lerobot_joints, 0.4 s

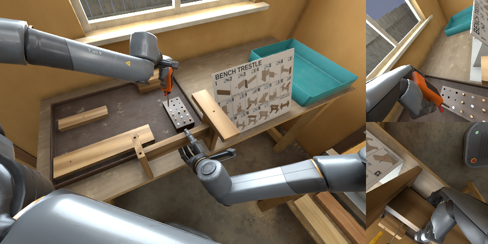R joints 65 36 -113 115 -16 -54 -75, 441 100 944, 74 67 -1, 0 -1 -100, 63, tips 17 5 124, 27 84 125, 6 84 124, -16 85 121. L joints 92 80 -109 117 50 -45 81, 610 236 1059, 1 1 -100, -100 -3 -1, 35, tips 17 -19 123, 26 -71 125, 6 -71 125, -14 -62 121. Torso joints 752. Base. Camera 120 21 1498, 57 17 -80, 29 -96 0
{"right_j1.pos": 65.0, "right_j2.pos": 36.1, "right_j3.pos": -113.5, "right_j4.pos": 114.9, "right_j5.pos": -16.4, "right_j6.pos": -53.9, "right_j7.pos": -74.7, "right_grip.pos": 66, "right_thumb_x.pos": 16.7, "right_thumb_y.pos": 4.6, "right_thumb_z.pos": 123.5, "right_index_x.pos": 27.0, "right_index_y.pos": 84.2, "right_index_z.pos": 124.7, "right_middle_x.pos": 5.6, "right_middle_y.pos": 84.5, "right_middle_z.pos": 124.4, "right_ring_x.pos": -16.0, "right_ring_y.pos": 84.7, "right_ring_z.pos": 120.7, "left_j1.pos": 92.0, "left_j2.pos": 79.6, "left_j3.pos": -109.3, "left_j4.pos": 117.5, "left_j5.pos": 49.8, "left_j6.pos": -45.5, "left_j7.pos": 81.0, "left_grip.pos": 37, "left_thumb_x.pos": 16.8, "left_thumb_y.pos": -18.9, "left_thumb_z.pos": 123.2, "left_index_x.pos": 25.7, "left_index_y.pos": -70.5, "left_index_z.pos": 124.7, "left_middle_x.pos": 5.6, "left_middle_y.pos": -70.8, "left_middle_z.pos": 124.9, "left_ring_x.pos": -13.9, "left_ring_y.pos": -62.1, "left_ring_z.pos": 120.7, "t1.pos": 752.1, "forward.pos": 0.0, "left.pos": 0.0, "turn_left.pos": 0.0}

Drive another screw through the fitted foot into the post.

{"right_j1.pos": 64.6, "right_j2.pos": 36.0, "right_j3.pos": -113.7, "right_j4.pos": 114.5, "right_j5.pos": -16.5, "right_j6.pos": -53.6, "right_j7.pos": -74.4, "right_grip.pos": 50, "right_thumb_x.pos": 21.4, "right_thumb_y.pos": 56.1, "right_thumb_z.pos": 110.6, "right_index_x.pos": 28.0, "right_index_y.pos": 61.1, "right_index_z.pos": 121.6, "right_middle_x.pos": 2.6, "right_middle_y.pos": 71.4, "right_middle_z.pos": 122.3, "right_ring_x.pos": -20.0, "right_ring_y.pos": 78.6, "right_ring_z.pos": 120.9, "left_j1.pos": 91.5, "left_j2.pos": 79.7, "left_j3.pos": -109.2, "left_j4.pos": 118.5, "left_j5.pos": 48.9, "left_j6.pos": -44.4, "left_j7.pos": 80.7, "left_grip.pos": 21, "left_thumb_x.pos": 22.8, "left_thumb_y.pos": -60.0, "left_thumb_z.pos": 108.1, "left_index_x.pos": 22.9, "left_index_y.pos": -39.7, "left_index_z.pos": 112.5, "left_middle_x.pos": 5.6, "left_middle_y.pos": -52.0, "left_middle_z.pos": 117.9, "left_ring_x.pos": -13.6, "left_ring_y.pos": -62.1, "left_ring_z.pos": 120.7, "t1.pos": 751.9, "forward.pos": 0.0, "left.pos": 0.0, "turn_left.pos": 0.0}
